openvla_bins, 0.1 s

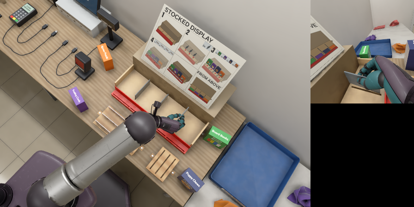R 124 64 1239, 48 -32 82, 78 57 -24, 0, tips 15 40 125, 21 55 126, 4 54 125, -13 52 121, -27 51 109. Base. Camera 1322, 7 -35 -94

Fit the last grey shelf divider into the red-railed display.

127 129 130 128 127 125 0 128 128 128 128 128 128 128 128 128 128 128 128 128 128 128 128 128 128
